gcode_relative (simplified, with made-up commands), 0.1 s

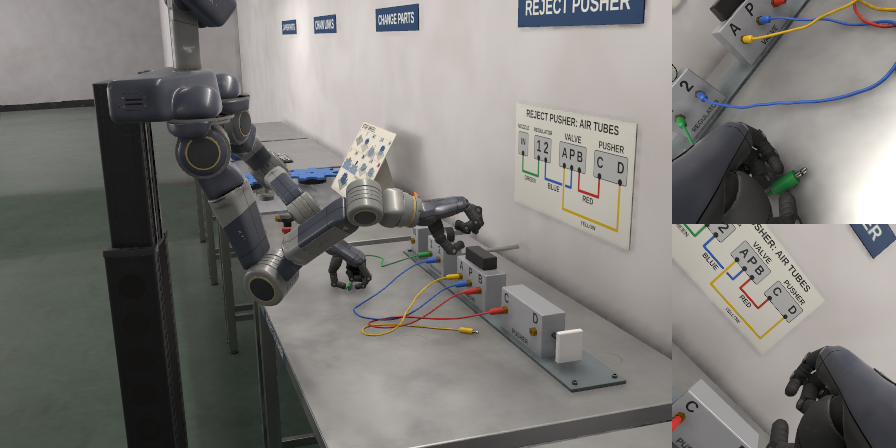R 590 -281 228, 61 0 -79, 75 31 59, 14, tips 17 26 106, 17 67 107, 6 44 75, -10 40 66, -22 39 59. L 371 126 -4, 0 -1 -100, -97 24 0, 10, tips 17 -29 106, 17 -65 108, 6 -43 74, -10 -41 66, -21 -39 60. Base. Camera 293 -1635 631, 3 97 -25, 100 -4 -4

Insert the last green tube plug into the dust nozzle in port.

T2 G91 G1 X0.0 Y0.0 Z0.0 A0.0 B0.0 C0.0 S9.1
T2 M100 (thumb) 1.0 -2.9 0.0
T2 M100 (index) 0.6 2.5 -0.2
